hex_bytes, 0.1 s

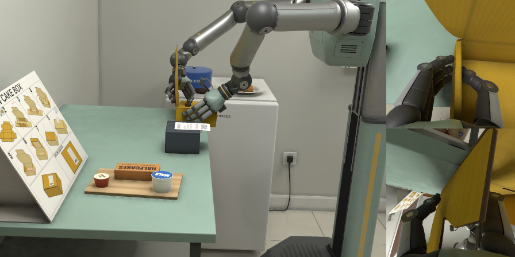R -32 515 2022, 7 59 -80, 93 25 26, 40, tips 0 -30 145, 23 34 148, 0 28 147, -23 28 147. L 8 521 1818, -79 62 -1, 0 1 100, 8, tips 0 24 144, 23 -2 147, 0 -2 146, -23 -1 147. Base. Camera 559, 1 30 95, 100 -4 0

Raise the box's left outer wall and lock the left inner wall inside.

82682183E80C8037E8AE58008008008007F27FF8008008008008008007DD81481080180B7F3F35800800800800800800800800800800800800800800800
